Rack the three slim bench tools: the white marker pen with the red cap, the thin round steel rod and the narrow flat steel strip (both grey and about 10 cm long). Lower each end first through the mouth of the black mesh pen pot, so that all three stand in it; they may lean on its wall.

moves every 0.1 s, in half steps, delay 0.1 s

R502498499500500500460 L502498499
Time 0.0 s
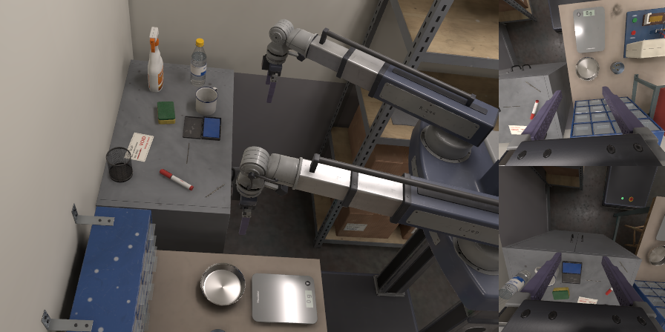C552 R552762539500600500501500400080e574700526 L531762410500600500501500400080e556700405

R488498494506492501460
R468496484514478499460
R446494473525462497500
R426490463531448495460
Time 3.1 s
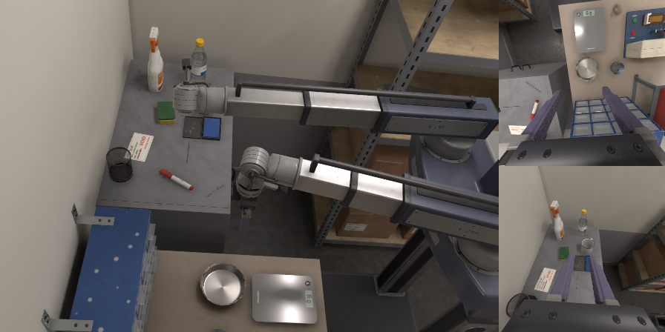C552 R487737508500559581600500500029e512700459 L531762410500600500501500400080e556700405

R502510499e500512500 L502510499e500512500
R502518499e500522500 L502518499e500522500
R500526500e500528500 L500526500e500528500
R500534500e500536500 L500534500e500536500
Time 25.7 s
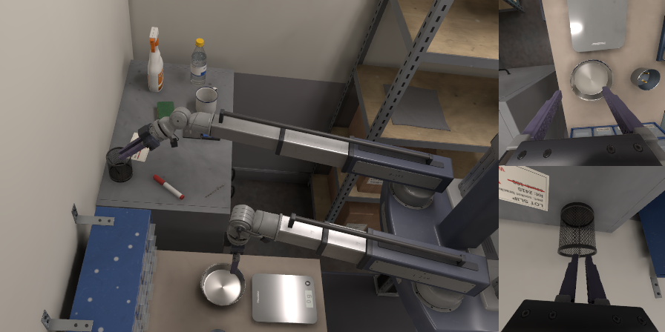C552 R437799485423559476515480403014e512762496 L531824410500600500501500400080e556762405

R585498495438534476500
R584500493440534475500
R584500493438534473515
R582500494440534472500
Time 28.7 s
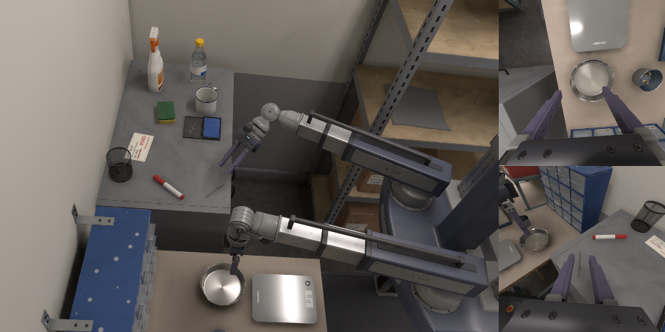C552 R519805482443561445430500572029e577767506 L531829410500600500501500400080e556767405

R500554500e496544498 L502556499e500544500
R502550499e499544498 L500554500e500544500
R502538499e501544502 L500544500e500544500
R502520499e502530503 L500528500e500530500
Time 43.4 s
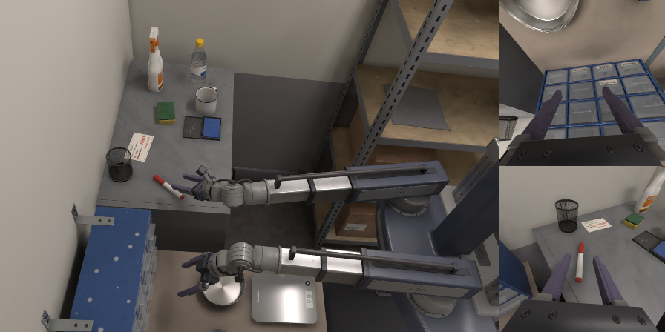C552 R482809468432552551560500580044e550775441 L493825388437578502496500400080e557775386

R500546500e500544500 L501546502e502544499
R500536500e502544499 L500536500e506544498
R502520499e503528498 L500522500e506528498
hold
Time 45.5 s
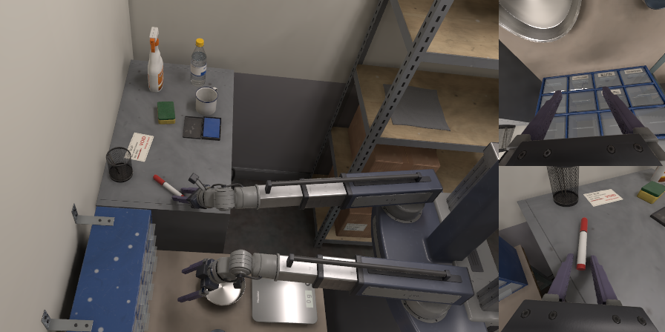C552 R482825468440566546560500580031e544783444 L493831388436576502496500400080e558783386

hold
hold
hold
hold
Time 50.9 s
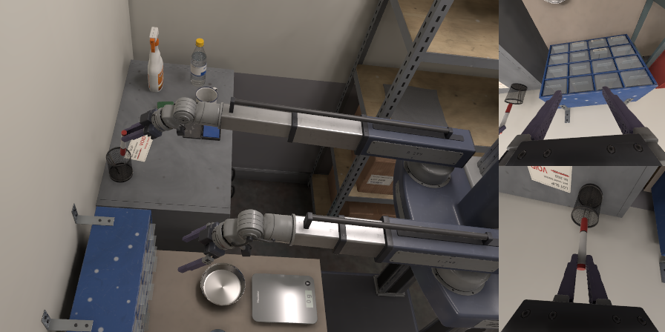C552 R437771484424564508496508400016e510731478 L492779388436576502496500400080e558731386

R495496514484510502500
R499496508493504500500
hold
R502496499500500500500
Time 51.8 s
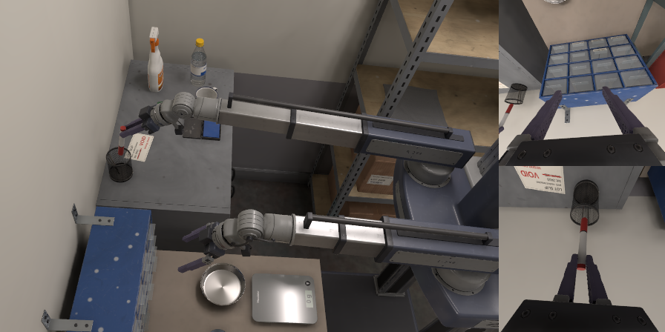C552 R436771486424564507491500400016e509731480 L493779388436577502496500400080e558731386

R503536500e500536500 L502536499e499536498
R502548499e497544500 L502548499e496544498
R502556499e493546500 L503558500e492546499
R502554499e494546499 L500556500e492546499
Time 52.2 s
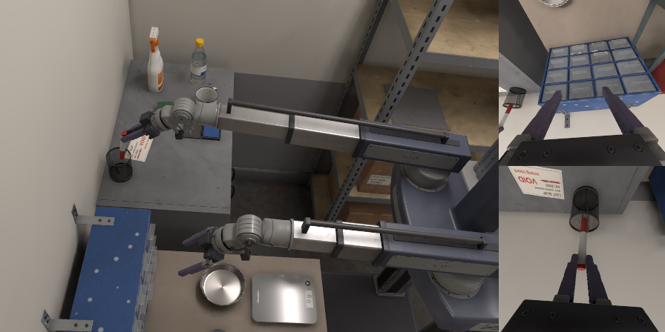C552 R437780486424565506491500400016e509740480 L493787388436577502496500400080e558740386

R502550499e497544500 L500550500e497544500
R502548499e498544501 L503548500e499544498
R503546500e500544500 L503548500e502544499
R503546500e500544500 L503548500e499544498
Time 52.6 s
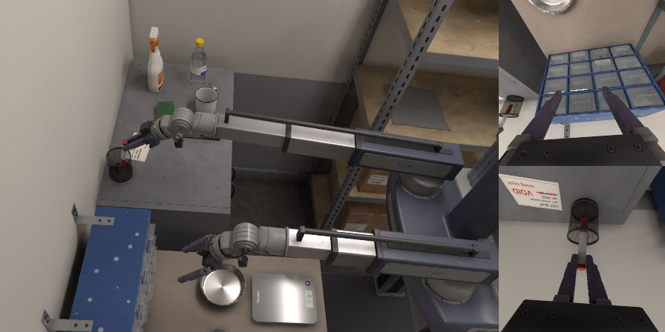C552 R437790486425566506491500400016e509750480 L493798388437578502496500400080e557750386

R501538502e503544500 L502540499e504544499
R500524500e504534499 L502526499e506534498
hold
hold
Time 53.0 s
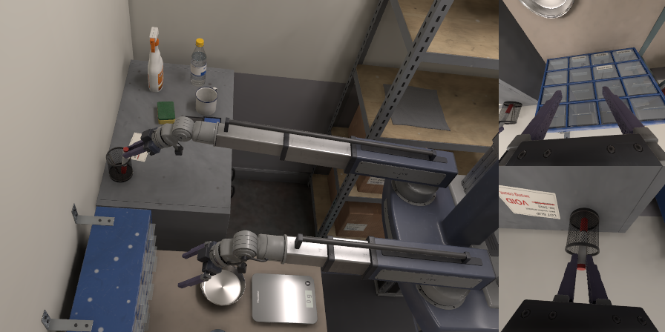C552 R436798487424564507491500400016e509757480 L493805388436576502496500400080e558757386

hold
hold
R502498499500500500520
hold
hold
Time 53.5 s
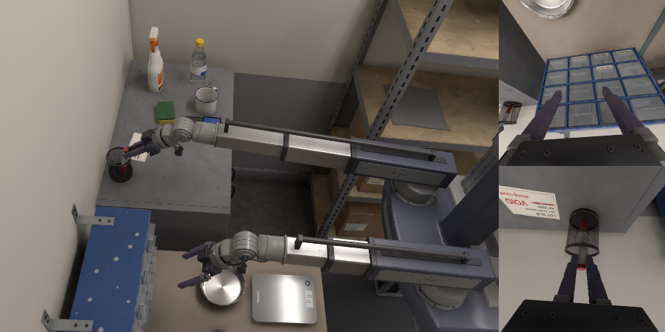C552 R436797486424564507491500400018e509757480 L493805388436577502496500400080e558757386

R503496500
hold
hold
hold
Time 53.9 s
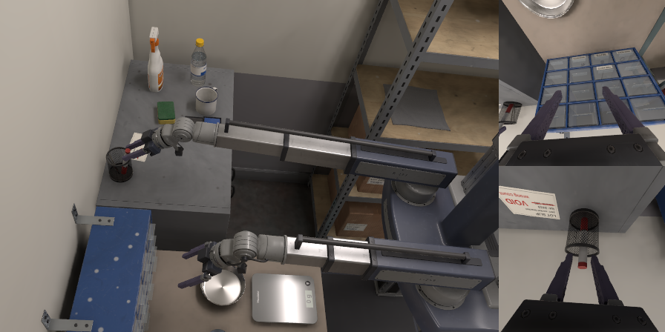C552 R437797486424564507491500400036e510757480 L493805388436577502496500400080e558757386

R516496498
R535494497501500502524
R559492496500500503500
R575492495500500503500
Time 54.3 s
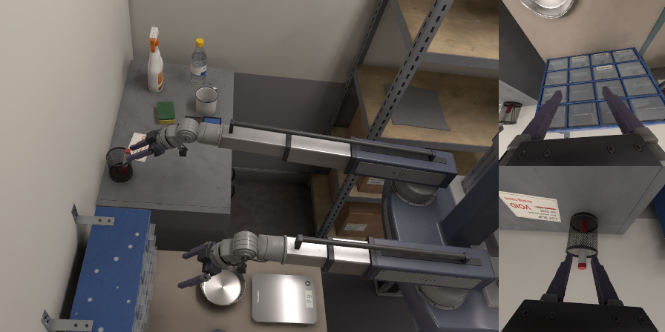C552 R445797486423563507491500400039e517757480 L493805388436577502496500400080e558757386

R582492494500500503500
R582492494500500503500
R571494495501500502500
R556494496501500502500
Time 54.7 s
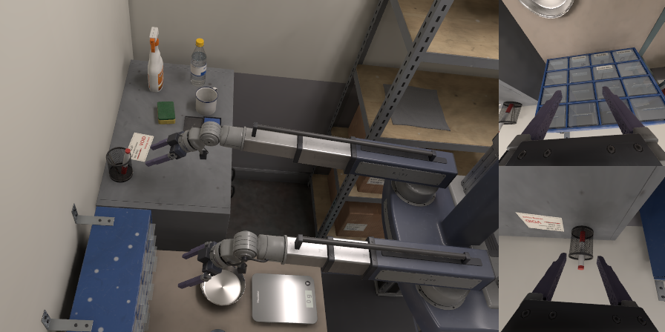C552 R461796484422562507491500400060e534757478 L493805388436576502496500400080e558757386

R532496496
hold
hold
hold
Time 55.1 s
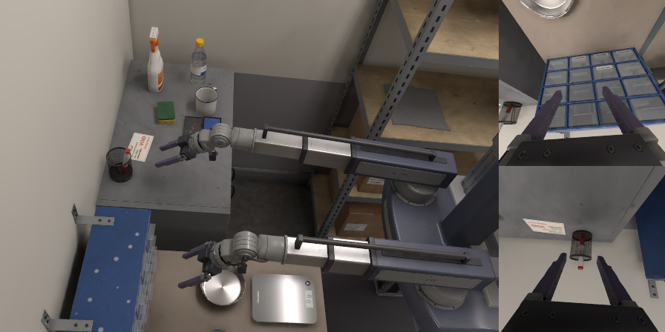C552 R464796484422562507491500400060e538757478 L493805388436577502496500400080e558757386

hold
hold
hold
hold
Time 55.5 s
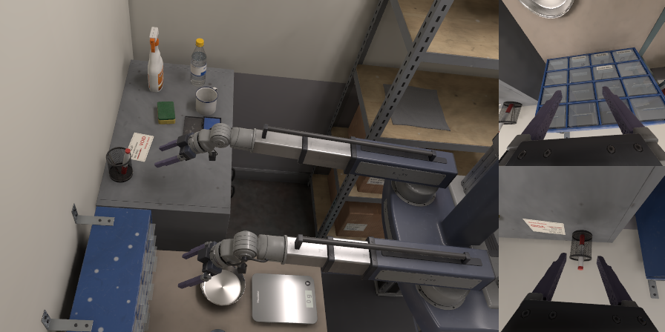C552 R464796484422562507491500400060e538757478 L493805388436576502496500400080e558757386

hold
hold
hold
hold
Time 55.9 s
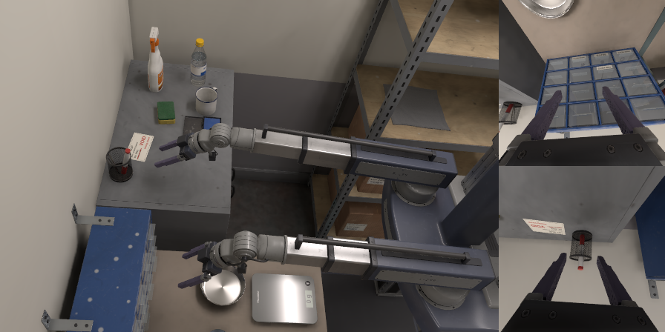C552 R464796484422562507491500400060e538757478 L493805388436576502496500400080e558757386

done
